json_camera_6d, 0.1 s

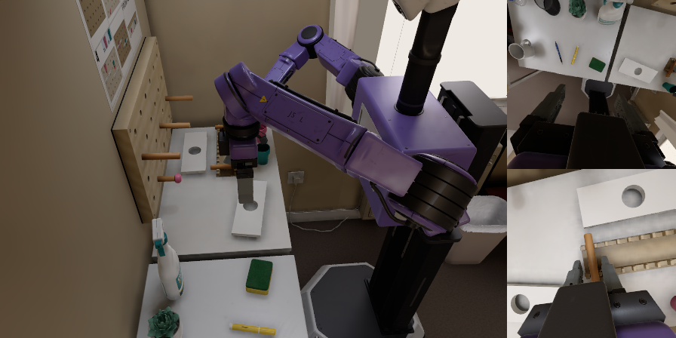R -95 -45 1409, -41 70 59, -6 -67 74, 37. L -18 22 778, 2 74 67, -7 -67 74, 94. Base. Camera 1723, -2 -74 -67
{"right": {"position": [-0.095, -0.045, 1.409], "rotation": [-0.911, -0.265, -0.316, -0.063, -0.667, 0.742], "gripper": 0.037}, "left": {"position": [-0.018, 0.022, 0.778], "rotation": [-0.998, 0.057, -0.038, -0.066, -0.666, 0.743], "gripper": 0.094}, "base": [0.000, 0.000, 0.000]}

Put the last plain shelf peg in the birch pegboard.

{"right": {"position": [-0.095, -0.041, 1.413], "rotation": [-0.911, -0.265, -0.316, -0.063, -0.667, 0.742], "gripper": 0.037}, "left": {"position": [-0.018, 0.022, 0.778], "rotation": [-0.998, 0.057, -0.038, -0.067, -0.667, 0.742], "gripper": 0.094}, "base": [0.000, 0.000, 0.000]}
